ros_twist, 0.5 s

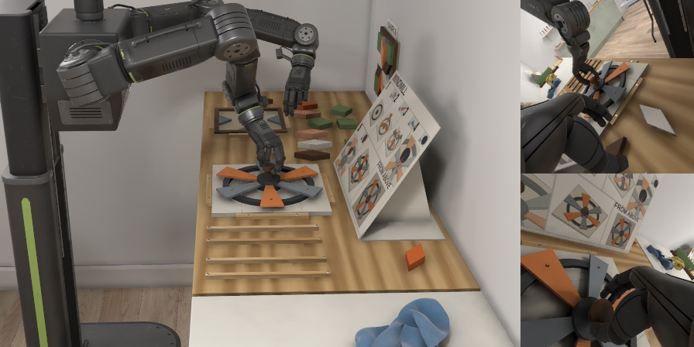R 464 -22 67, -1 0 -100, 65 -76 0, 34, tips 12 17 104, 21 63 105, 5 63 106, -8 34 49, -18 33 44. L 546 241 123, 0 -2 -100, 33 94 -2, 49, tips 13 -9 104, 20 -70 105, 6 -70 105, -9 -34 55, -18 -33 50. Base. Camera 339 -1679 787, 6 91 -41, 100 -6 1

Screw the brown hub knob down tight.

right_twist: {linear: {x: -0.001, y: -0.001, z: 0.000}, angular: {x: 0.01, y: 0.00, z: 2.18}}
right_gripper: {position: 0.036}
right_thumb: {thumb_x: 0.000, thumb_y: 0.003, thumb_z: 0.000}
right_index: {index_x: -0.001, index_y: -0.004, index_z: 0.000}
right_middle: {middle_x: 0.002, middle_y: -0.004, middle_z: 0.000}
right_ring: {ring_x: 0.000, ring_y: -0.001, ring_z: 0.010}
right_little: {little_x: 0.000, little_y: 0.000, little_z: 0.007}
left_twist: {linear: {x: 0.000, y: 0.000, z: 0.000}, angular: {x: 0.00, y: 0.00, z: 0.00}}
left_gripper: {position: 0.049}
left_thumb: {thumb_x: 0.000, thumb_y: 0.000, thumb_z: 0.000}
left_index: {index_x: 0.000, index_y: 0.000, index_z: 0.000}
left_middle: {middle_x: 0.000, middle_y: 0.000, middle_z: 0.000}
left_ring: {ring_x: 0.000, ring_y: 0.000, ring_z: 0.000}
left_little: {little_x: 0.000, little_y: 0.000, little_z: 0.000}
cmd_vel: {linear: {x: 0.000, y: 0.000}, angular: {z: 0.000}}
